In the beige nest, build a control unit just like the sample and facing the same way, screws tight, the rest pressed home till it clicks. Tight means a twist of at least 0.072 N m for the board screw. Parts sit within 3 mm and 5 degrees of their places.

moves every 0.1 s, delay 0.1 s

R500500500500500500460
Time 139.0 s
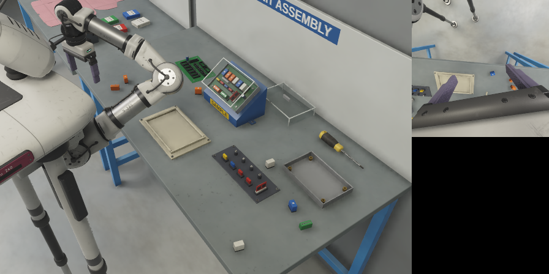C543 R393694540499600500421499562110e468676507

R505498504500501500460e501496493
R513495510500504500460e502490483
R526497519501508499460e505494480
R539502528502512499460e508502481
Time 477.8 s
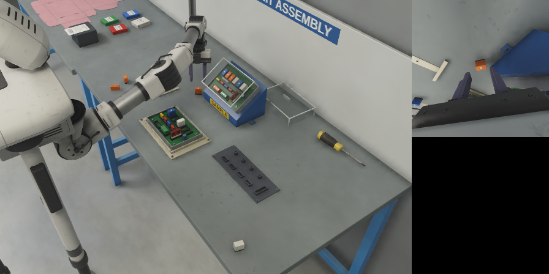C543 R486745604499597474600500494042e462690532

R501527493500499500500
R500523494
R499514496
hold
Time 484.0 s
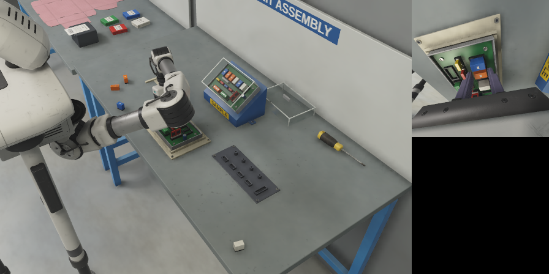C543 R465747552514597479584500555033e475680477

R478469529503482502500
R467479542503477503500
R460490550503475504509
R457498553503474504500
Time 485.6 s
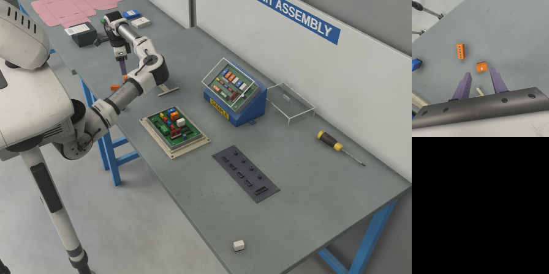C543 R405745623500600499471501596042e452693546

hold
hold
R501501500
hold
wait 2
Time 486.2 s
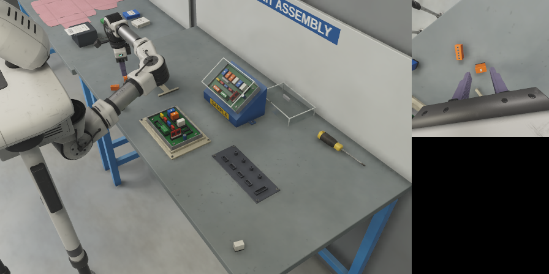C543 R405746623500600500471500596042e452694546

R502510501
R503520501499501501500
R502524501
R501521501
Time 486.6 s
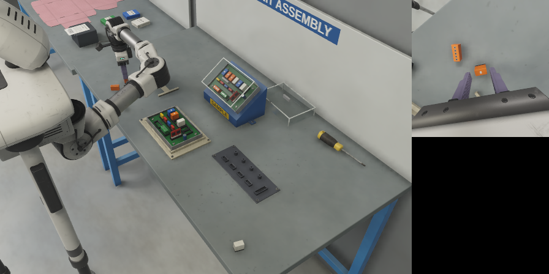C543 R406752624500600499471500596042e452696546

R500514500
hold
R500501500
hold
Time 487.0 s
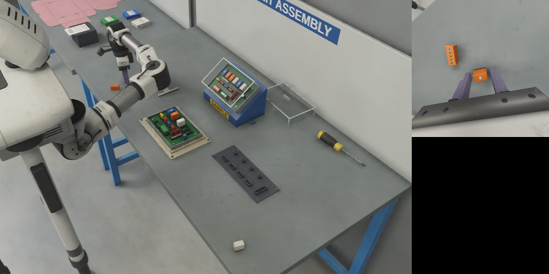C543 R406756624500600499471500596042e453699546

hold
R500500500500500500460
R500499500500500500460
R500499500500500500460
R500500500
R500500500500500500463
hold
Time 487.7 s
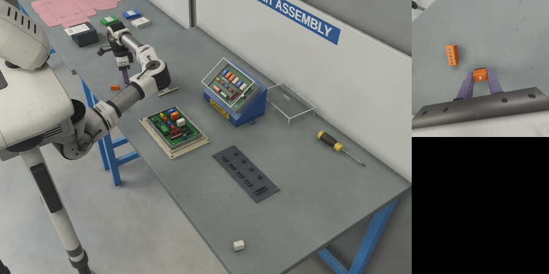C543 R406756624500600499471500596027e453699546

R500499500
R500496500
R502489497500502500500
R506480493500506500500
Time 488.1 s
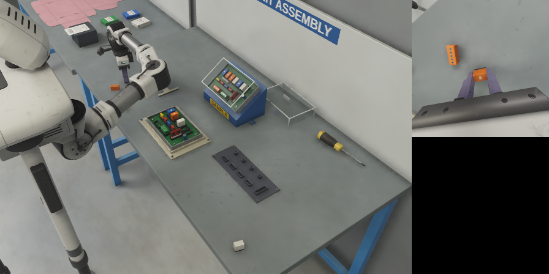C543 R406755624500600499472500596027e453699546

R515475481500512500500
R527475466500518500500
R537479455500522500500
R540485449500524500500
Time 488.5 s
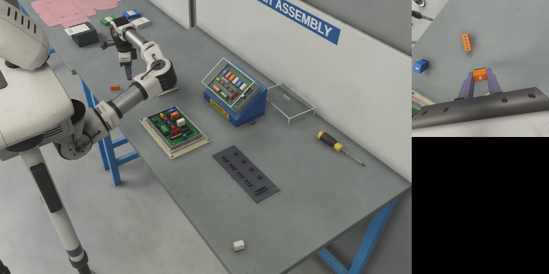C543 R415745613500600500492500600027e459693538

R541490447499524500500
R542491447499524500500
R542491447499524500500
R542491447499524500500
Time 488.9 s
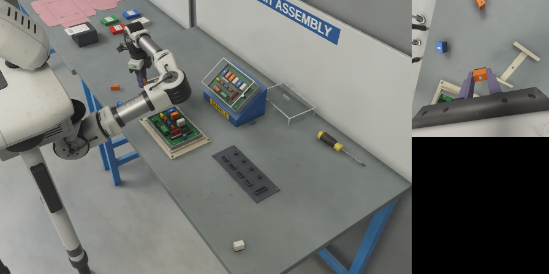C543 R433740591500600501528499596027e472688513

R541491447499524500500
R542491448500524500500
R542492448500524500500
R542495447499524500500
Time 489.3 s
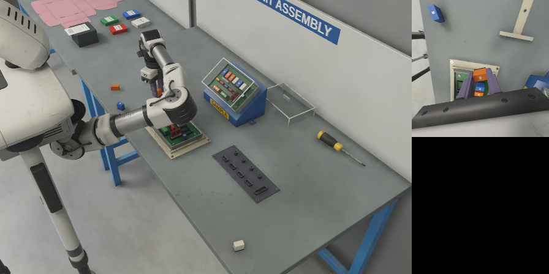C543 R451736569500600501560499580027e477685485

R538501451499522500500
R533511458500519500500
R523515471500514500500
R511514486499508500500
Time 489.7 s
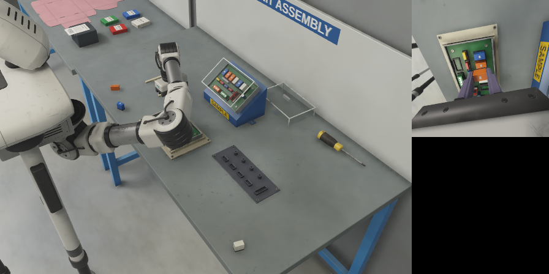C543 R467738549500600501581500558027e474685461

R503509496
hold
R500501500
hold
hold
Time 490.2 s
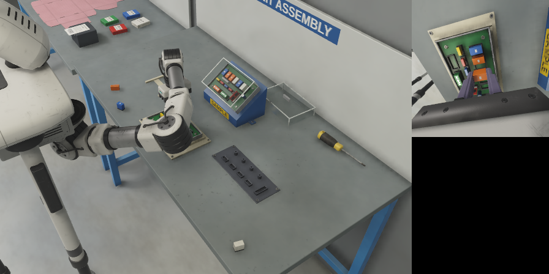C543 R468742547500600500584500555027e474687457

hold
R501510501501500500500
R501519501501500501500
R500517500501500501500
R500509500
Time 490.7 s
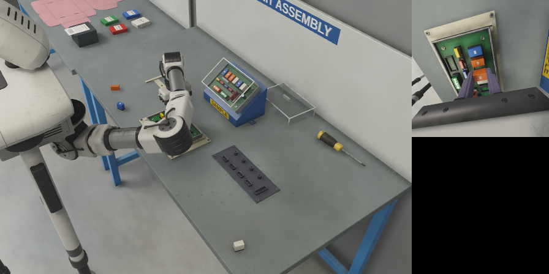C543 R469746548499600500584500555027e474689457

R500506500
R500507500
R500507500
R500508501
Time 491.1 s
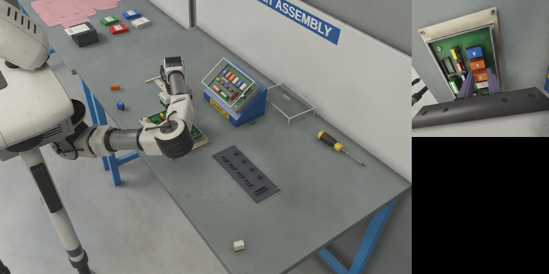C543 R469749547499600501584500555027e475691456

R500509501
R500509501
hold
R499507501
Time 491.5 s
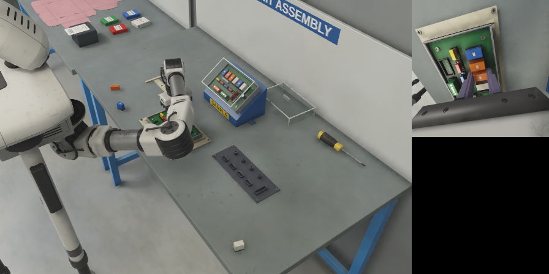C543 R469751547500600501584500555027e475692456

hold
hold
R500504501
R500501501500500500515
R499500501500500500506
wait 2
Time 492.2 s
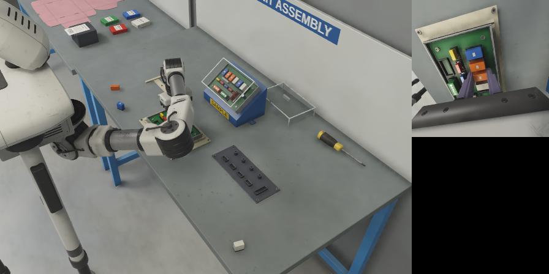C543 R469750547500600500584500555030e475691457

hold
hold
R501498500
R501488500
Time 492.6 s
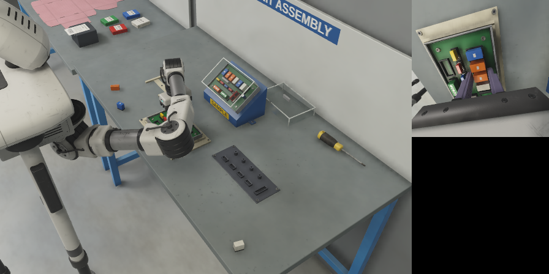C543 R468751548500600501584500555033e475691457

R498478501500501500500
R487471506500509500500
R474471513500519500500
R459479519500525500500e502488525
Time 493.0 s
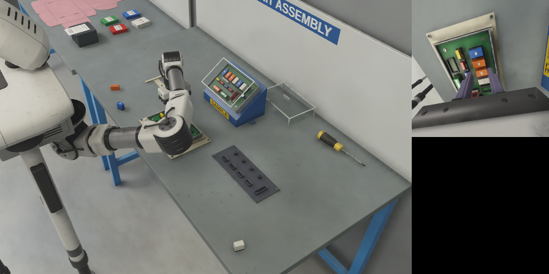C543 R466742549500600501587500550033e474687458

R450489524500528500509e505493534
R446497526500529500500e507498542
R445500527500529500500e505498547
R445502527500529501500e503502552
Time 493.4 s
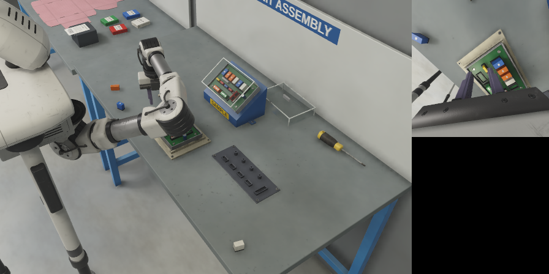C543 R446736558500600501599500513033e475682472

R445502526500529501500e501505555
R446505526500529500500e496503557
R448509525501528500500e491503556
R458515521501525500500e493510547
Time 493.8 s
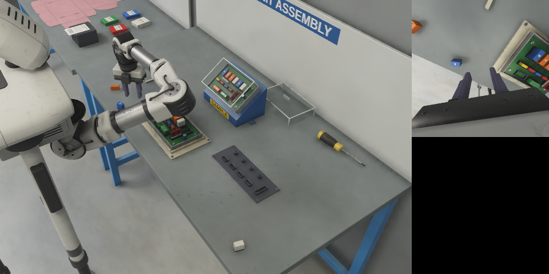C543 R422737569500600500595500470042e475683495

R470519515500519501500e494509534
R484517507500511501500e496505518
R494510502501505500500
R499505500
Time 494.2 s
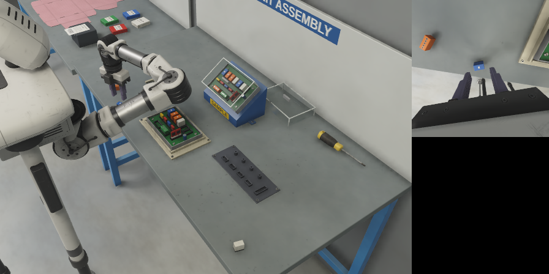C543 R408744576500600500583500445042e472685511

R500502501
hold
R500500500
hold
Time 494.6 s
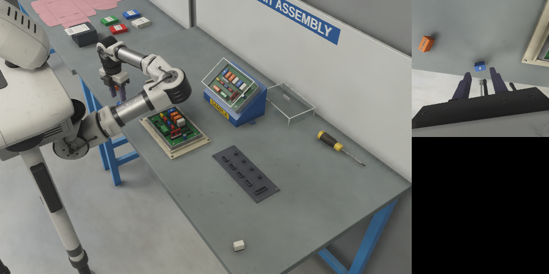C543 R408746576500600501583500444042e472686511

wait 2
R500510501
R500521501499500501500
R500524500
R500521500
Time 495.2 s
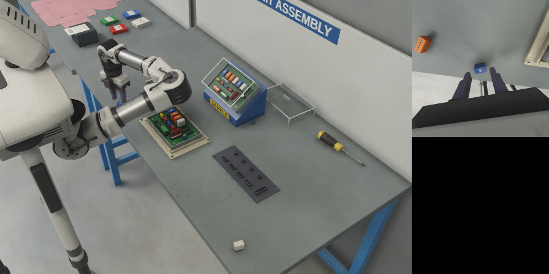C543 R408750576500600500583500444042e472688512

R500514500
R500506500
hold
hold
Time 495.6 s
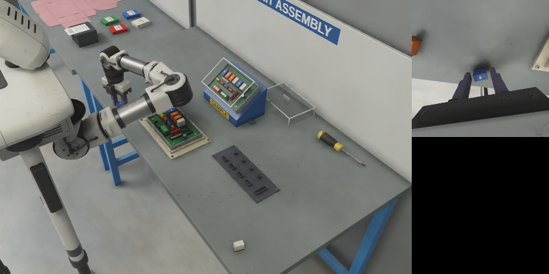C543 R408756576499600500583500444042e473691513

R500500500500500500460
R500500500500500500460
R500500500500500500460
R500500500500500500462
hold
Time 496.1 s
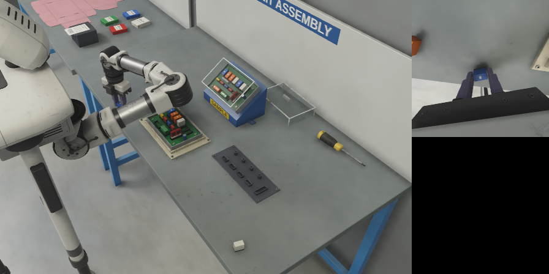C543 R408756576499600500583500444027e473691513

hold
R500498500
R500496500
R503490498500497500500
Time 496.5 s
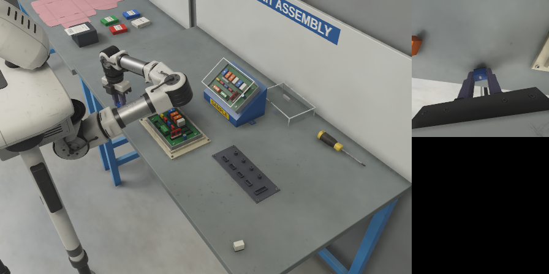C543 R408756576499600500583500444027e473690513

R507481496500493500500
R518476490500488500500
R533475481500481499500
R546478473500476499500e514510449
